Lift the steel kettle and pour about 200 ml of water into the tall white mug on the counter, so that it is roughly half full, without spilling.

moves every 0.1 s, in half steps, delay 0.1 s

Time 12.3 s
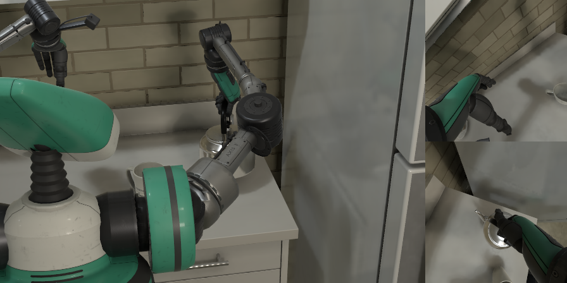C528 R497697670449584519585552500000t554600578i522550573m505549563r488548561l471549574e522662581 L410660631500600500517500401096t515512623i521394624m504394625r487393622l472396602e348648565

R494478461499470474500i500499497m500501497r499500497l500499498
R493476462502470474500i500499497m500501497
R493476462502470474500i500500497m500501497l500499498
R494474464502470474500i500500497m500501497
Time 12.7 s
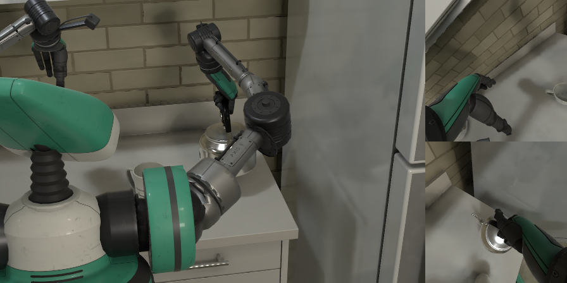C528 R496694663460591511591538520000t554600578i522548571m505548561r487547560l471547573e526659577 L410660631500600500517500401096t515512623i521394624m504394625r487393622l472396602e348648565

R494476464503470475500i500500497m500501497r500501497l500499498
R493476462503470475500i500500497m500501497
R493476462502470477500i500500497m500501497r500501497l500499498
R493476462502470477500i500500497m500501497
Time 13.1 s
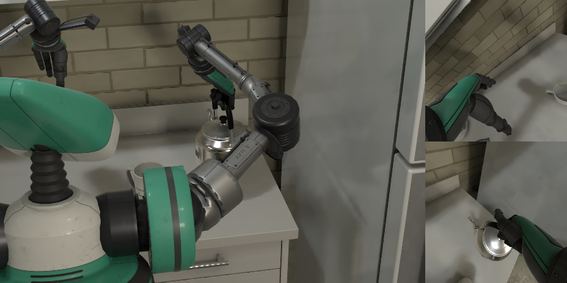C528 R496691655473596506589523540000t554600578i522547568m505548560r487547559l472546571e530658572 L410660631500600500517500401096t515512623i521394624m504394625r487393622l472396602e348648565

R493476462503470475500i501500497m500501497r500501497
R490478463505470476500i501500497m500501497r500501497l500499498e518494476
R492480464505470476500i500500497m500501497r500501497e519496474
R490482466507472478500i500500497m500501497e519502477
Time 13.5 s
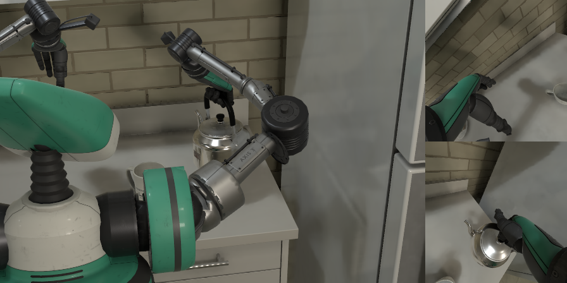C528 R495688648486599505581508559000t554600578i523546565m505547558r487546558l472544569e534658568 L410660631500600500517500401096t515512623i521394624m504394625r487393622l472396602e348648565

R490482466508472479500i500500497m500501497r500501497l500499498e518504479
R489484467510472480500i500500497m500501497e521506475
R488488469509472481500i500501497m500501497r500501497e522512477
R488490472510472483500i500501497m500501497l500500498e523514475
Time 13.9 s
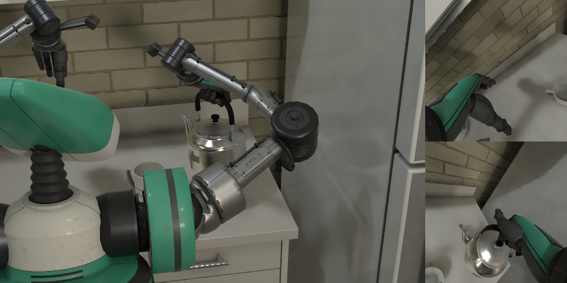C528 R493687642499599510567493574000t554600578i523545562m505546557r488545556l472542568e538659563 L410660631500600500517500401096t515512623i521394624m504394625r487393622l472396602e348648565

R488488472512472484500i500501497m500501497l500500498e522512474
R487490471512472484500i500501497r500501497e522516474
R487490471512474484500i500501497m500502497l500500498e522518474
R488490472512474484500i500501497e521522475
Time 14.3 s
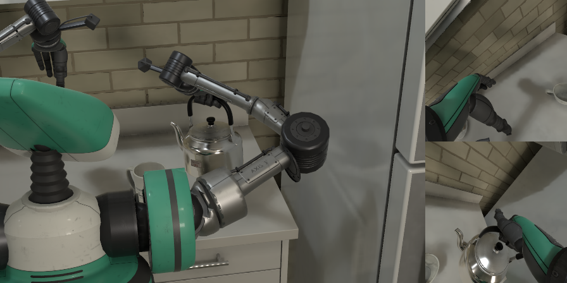C528 R491686637506598519550480584000t554600578i523545559m505545555r488544555l472542566e543663558 L410660631500600500517500401096t515512623i521394624m504394625r487393622l472396602e348648565

R488490472512474484500r500501497l500500498e523522472
R490492473511474485500l500500498e520522473
R492492474509476487500e519524474
R491492479508482489500l500500498e515518479
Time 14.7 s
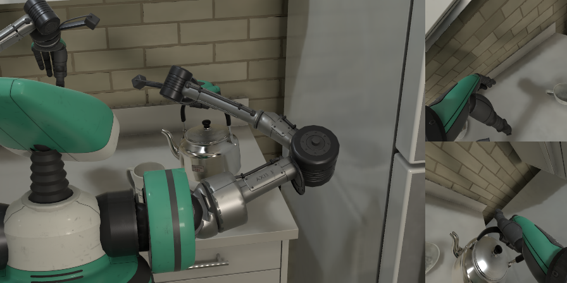C528 R490685633512595529532469590000t554600578i523544556m505545554r488544554l472541564e547667553 L410660631500600500517500401096t515512623i521394624m504394625r487393622l472396602e348648565

R492492484507486490500i500502499r500501497
R494492488503490492500
R497492490501492496500l500500498
R498492493
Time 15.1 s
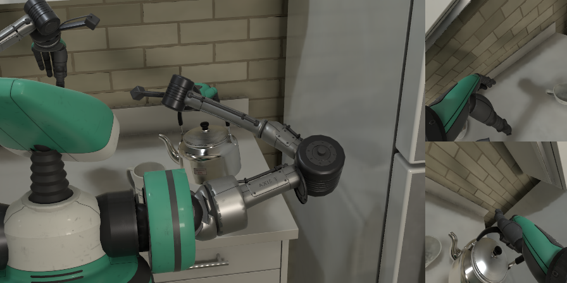C528 R489685630513593535521463590000t554600578i523545555m506545553r488544553l472540563e549671550 L410660631500600500517500401096t515512623i521394624m504394625r487393622l472396602e348648565

hold
Rl499500498
Rr499501497
Ri500502500
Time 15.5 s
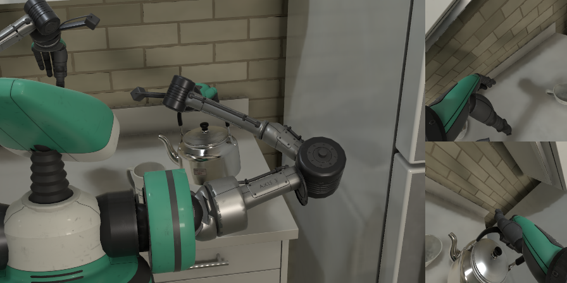C528 R489685630513593535520463591000t554600578i523545555m506545553r488543552l472539561e549671549 L410660631500600500517500401096t515512623i521394624m504394625r487393622l472396602e348648565

Rl500500498
R499492494
R498490493
Rl500500498
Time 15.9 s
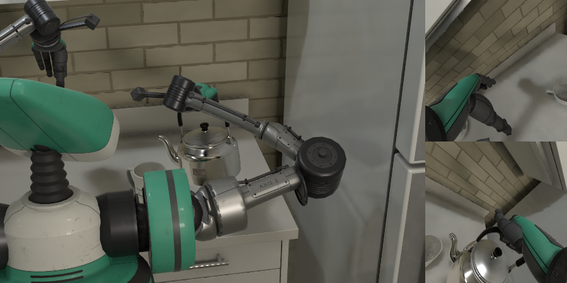C528 R489685630513593535520463591000t554600578i523545555m506545553r487543551l472538560e549671549 L410660631500600500517500401096t515512623i521394624m504394625r487393622l472396602e348648565

hold
hold
R497496498501498496500
R496498499499498494500r500501498l500500498
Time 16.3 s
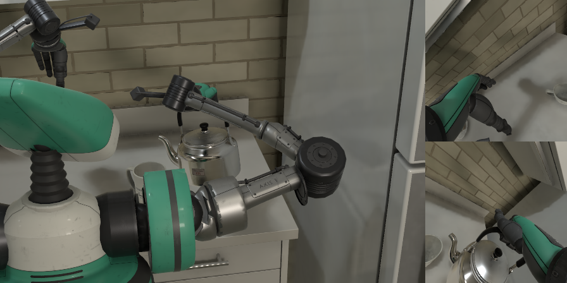C528 R488685629513593535520463591000t554600578i523545555m506545553r487543551l472538559e549671549 L410660631500600500517500401096t515512623i521394624m504394625r487393622l472396602e348648565

R492502501497498490500
R490506503495496489500
R485510504495494486500r500501498
R485512504495494484500
